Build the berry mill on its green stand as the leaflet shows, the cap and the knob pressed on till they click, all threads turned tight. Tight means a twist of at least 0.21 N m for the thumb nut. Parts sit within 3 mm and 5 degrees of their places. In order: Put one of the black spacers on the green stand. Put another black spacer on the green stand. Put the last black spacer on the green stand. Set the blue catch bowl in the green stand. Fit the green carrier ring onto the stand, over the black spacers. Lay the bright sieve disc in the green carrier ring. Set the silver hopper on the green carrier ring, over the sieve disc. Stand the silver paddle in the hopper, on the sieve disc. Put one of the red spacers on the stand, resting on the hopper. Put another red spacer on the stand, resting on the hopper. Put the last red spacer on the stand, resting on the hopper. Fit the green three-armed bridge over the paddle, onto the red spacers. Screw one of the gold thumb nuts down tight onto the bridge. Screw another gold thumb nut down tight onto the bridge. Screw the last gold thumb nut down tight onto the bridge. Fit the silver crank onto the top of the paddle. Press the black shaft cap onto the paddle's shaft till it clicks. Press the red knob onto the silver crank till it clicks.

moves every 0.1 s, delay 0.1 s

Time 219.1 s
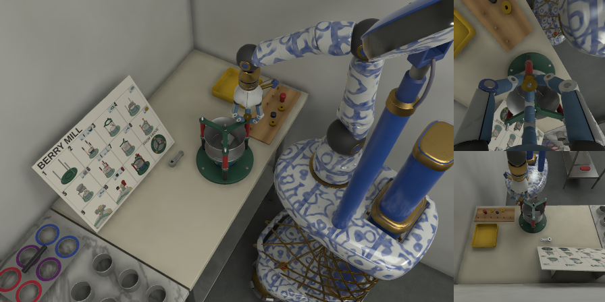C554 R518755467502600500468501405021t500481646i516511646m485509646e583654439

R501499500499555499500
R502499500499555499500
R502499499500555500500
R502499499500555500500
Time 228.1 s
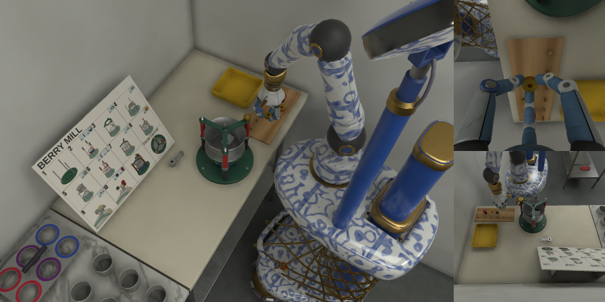C554 R537780492500600501440499580021t500482646i516510646m483510646e565658443

R481470491500464500500
R480471491500464500500
R480472491500464500500
R479474490499464499500
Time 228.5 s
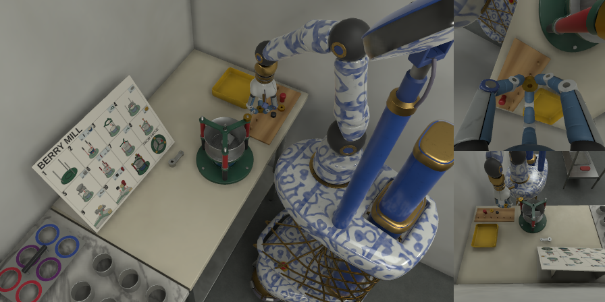C554 R529768488500600501408499538021t500482646i516509646m483510646e574655441

R479475490499464499500
R478475490500464500500
R478476489500464500500
R477478489500464500500t500512495i484489490m515493492
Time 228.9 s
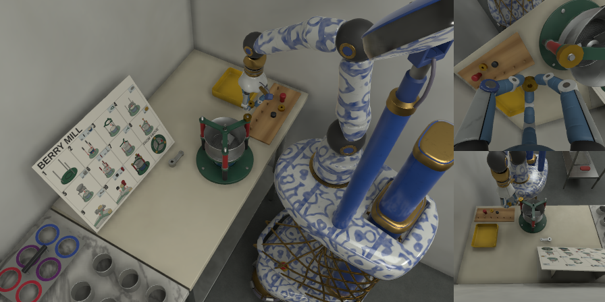C554 R519757484500600501401501485021t500482646i516509646m483510646e576655440

R476479489499465500500
R476480489499464500500
R476481489500464500500
R477483490500464500500
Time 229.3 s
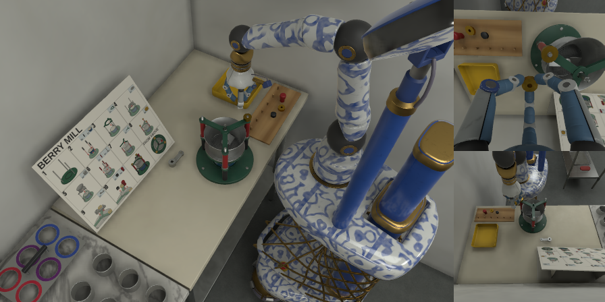C554 R509748479501600500423501436021t500482646i516509646m484510645e573655439

R477484490500464500500
R478487490500464501500
R479489490500464500500e487503496
R479491490500464500500
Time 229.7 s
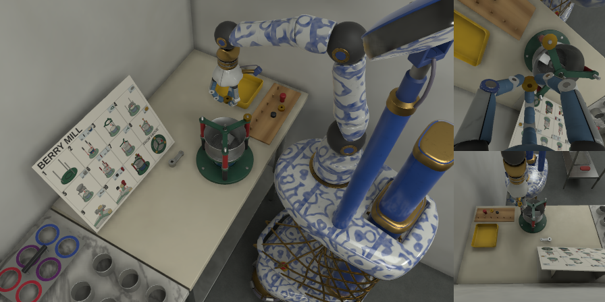C554 R499742475501600501466501406021t500482646i516509646m484510645e568656438

R479494490499464500500
R480497491499464500500
R481499491500464501500
R481501491500464501500
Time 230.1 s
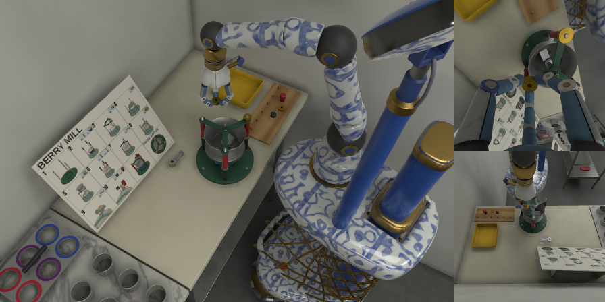C554 R490741471501600500519500402021t500482646i516509646m484510645e562658438

R482503492500465500500
R484505493500467500500
R486505493500470501500
R489505494500476501500
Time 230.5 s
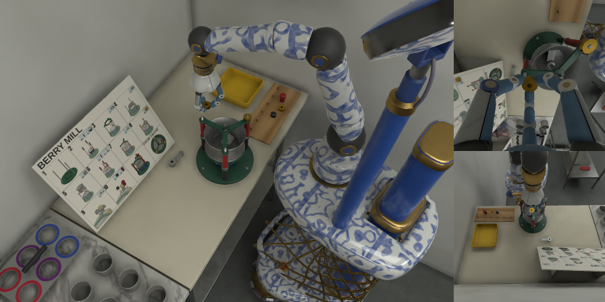C554 R483743468501600501567500426021t500482646i516509646m484510645e557660439

R492504497500482500500
R496502499500490500500
hold
hold
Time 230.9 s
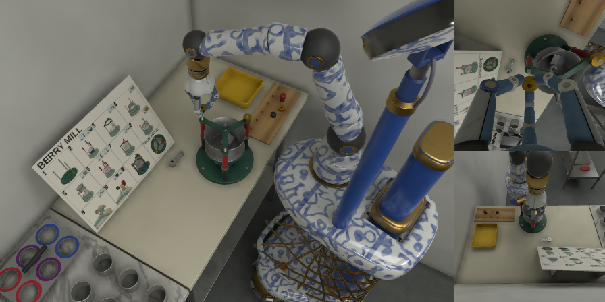C554 R481744467501600501576500435021t500482646i516509646m484510645e555661439

hold
hold
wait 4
R500506500501500500500
R499512500502501500500
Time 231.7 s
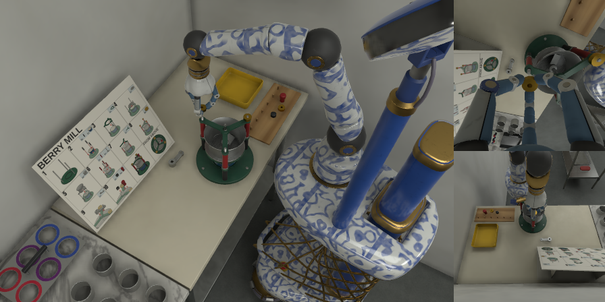C554 R481745467501600501576500434021t500482646i516509646m484510645e555661439

R499513500
R499511500
R500510500e496502496
R500509500
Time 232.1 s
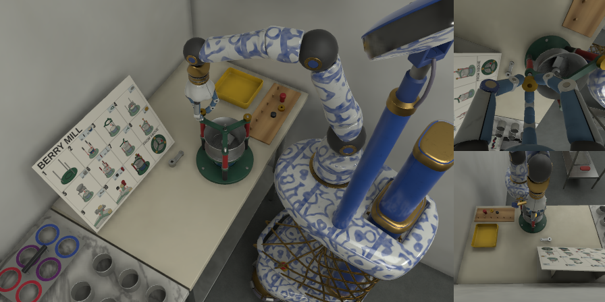C554 R481750467501600502575501434021t500482646i516509646m484510645e553662438

R500508500
R501507501
R501505500t501513494i483491491m513493493
R500501500
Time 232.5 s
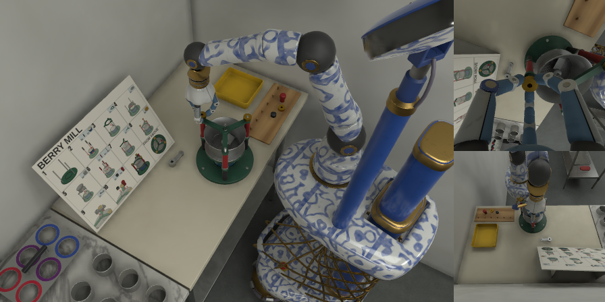C554 R481753467501600502575501434021t500482646i516509646m484510645e552662438

hold
hold
R500502500
R500504500t501512495i485490492m513493494
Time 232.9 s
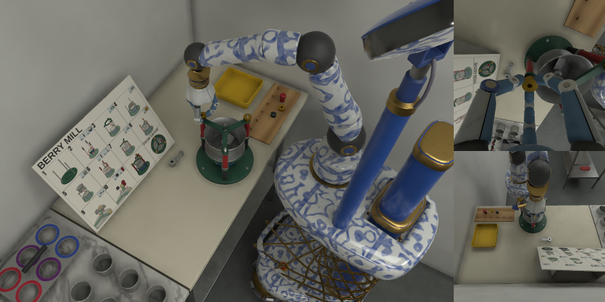C554 R481754467501600502575501434021t500482646i516509646m483510645e552662438

R500504500
R500503500500503500500m512494494
R500503500500522500500t501511494i485491492
R501502500500543500500t501511495
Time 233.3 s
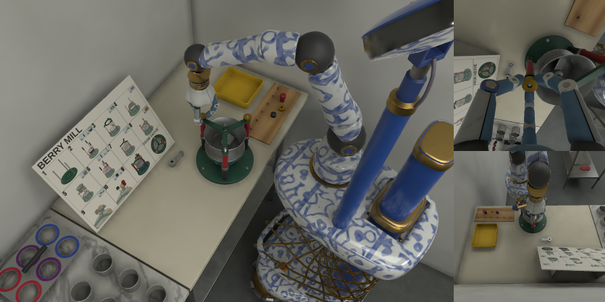C554 R481755467501600502559501419021t500482646i517509646m484510645e551663438

R501502500500553500500t501511495m511494495
R501502500500555499500
R501502500500556499500e493503491
R502502500500555500500
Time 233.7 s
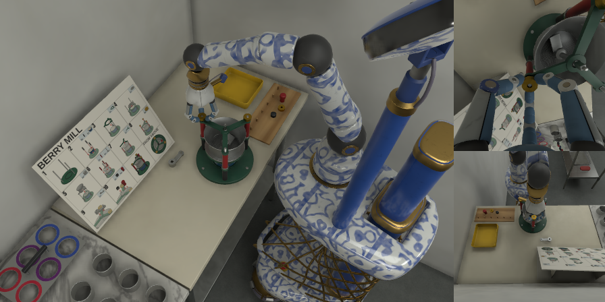C554 R481755467502600501493502400021t500482646i516509646m484510645e550663435

R502502500500555500500
R502502500499555500500
R502502499499555499500e495503490
R502502499499556499500
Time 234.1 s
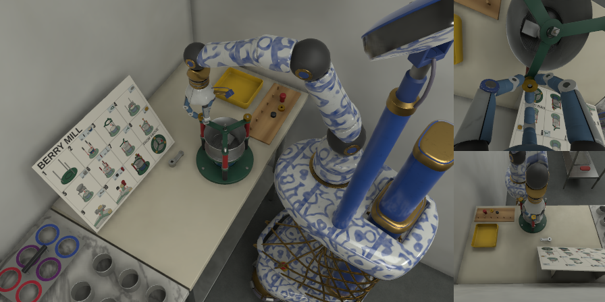C554 R481755467502600499423501436021t500483646i516509646m483510646e548664432

R501502499500556499500
R502502499500555500500
R502502498500556500500e496503488
R501502498499555499500
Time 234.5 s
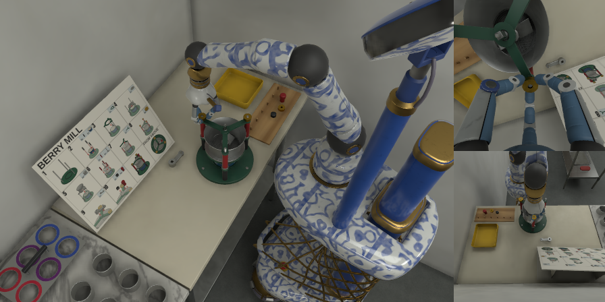C554 R482755467500600498401501512021t500483646i516510646m483511646e547665428

R501502498499555499500t501509496i486491493m511492495
R501502498500555500500
R501502498500556499500e495506484
R500503498499555499500
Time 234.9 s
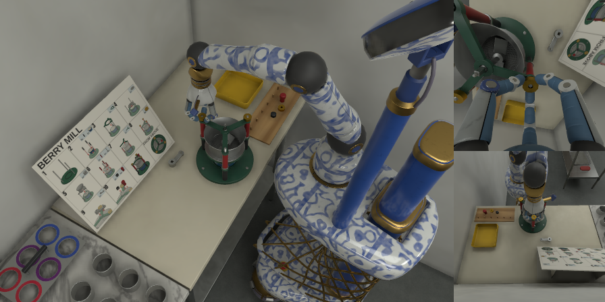C554 R482755467499600498440501580021t500483646i517510647m483511646e545667423

R500503498500555499500
R500502499500555500500e492509481
R500502499500556500500
R500503498499555500500
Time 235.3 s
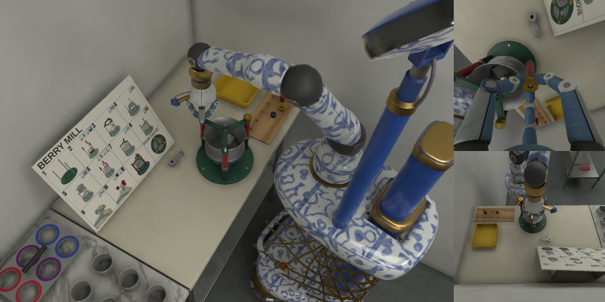C554 R481755467497600500527501596021t500483646i517510647m484511646e542670415

R500503499499555499500
R499502499500556499500e487518480
R499502499500556499500
R499502499500555500500
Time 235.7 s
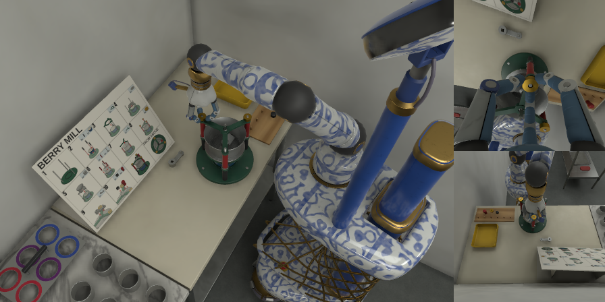C554 R481755467498600502583501555021t500483646i517509647m484510646e537676408

R499503500500555500500e485520482
R500503500500551500500t501507497i488494495m507495497
R500502499499534500500t500503499i496498498m503498499
R500502499499510500500t500499500i501500500m499500500
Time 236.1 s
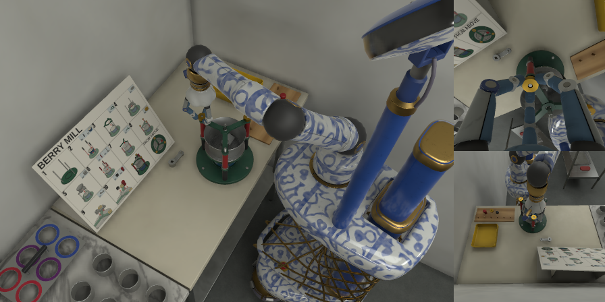C554 R481755467499600502599502490022t500482646i518509647m484511646e533683403

R500502499500480499500t500499500i501501500m499501500
R501502499500457500500t500498500i501501500m498501500e509487510
R501500500500447500500t500498500i501501500m498502500
R501499500500445500500t500495500i503501499m496503500
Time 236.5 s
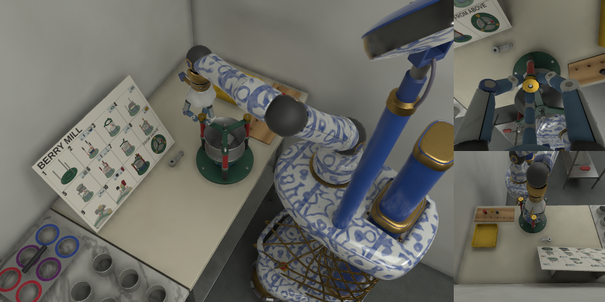C554 R481756467498600501587501549028t500479647i520512647m482512646e536678406

R500499500500445501500t500495500i503501499m496501500
R501499500500445501500m497500501e512484517
R501499501500445500500i501501500m498500501
R500499501500445500500
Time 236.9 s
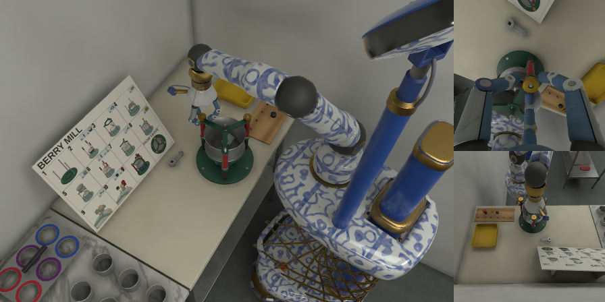C554 R481755467498600500534501594035t500475647i523513646m478513647e541671414

R500499501500445501500
R501499500500445501500e508491515
R501499500500445500500
R500499500500445500500
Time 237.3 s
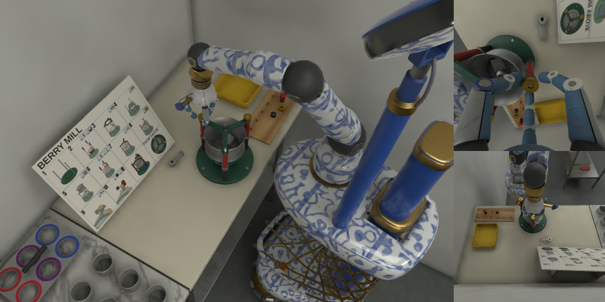C554 R481755467499600498445501584035t500475647i523513646m478513647e544667421

R500500501500445500500
R500500501500445500500
R500500500500446500500e503497510
R500499500500445501500
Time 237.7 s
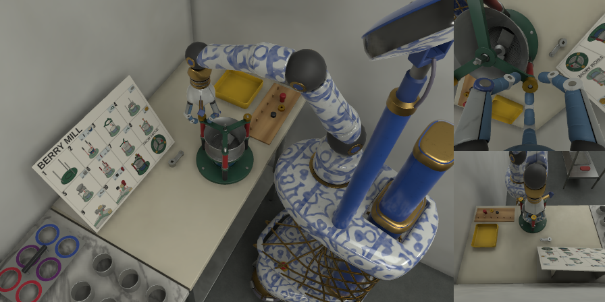C554 R481755467501600498402502517035t500475647i523513646m478513647e546665427

R500499500500445500500
R500500501500445500500
R500500500500445500500e502499507
R500500500500445500500
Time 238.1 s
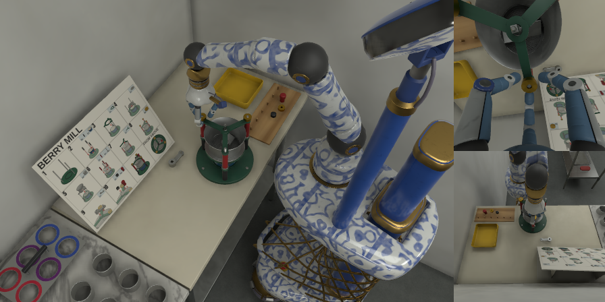C554 R481755467502600499414501448035t500475647i523513646m478513647e548664431

R500500500500445500500
R500500501500445500500
R500500500500445500500
R500500499500444500500t500503500i498499500m503498500e504498504
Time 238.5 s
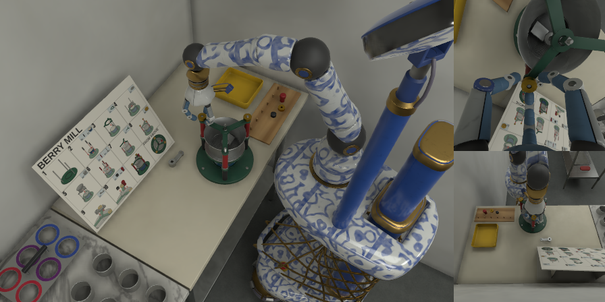C554 R481755467503600501479501402035t500475647i523513646m478513647e549664435

R500499500500445500500t500505500i496498500m504497500
R500499500500446501500t500505500m505497500
R500500500500445501500t500505500i496498500m505497500
R500500499500448500500t500505500i496498500m505497500
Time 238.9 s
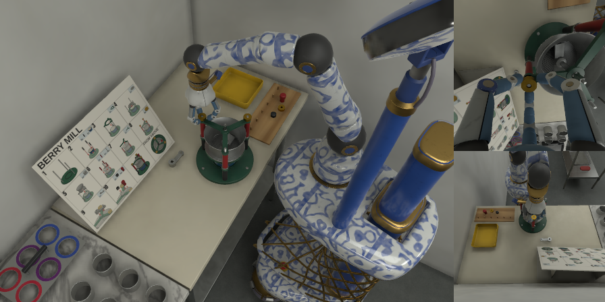C554 R481755467501600502557501418026t500479647i519511646m482510647e551663438

R500500499500467500500t500500499i496498500m501500499
R501500500500488500500i496498500m501501499
Rt500506498i496497498m507498497
Rt500510497i493495496m512494495
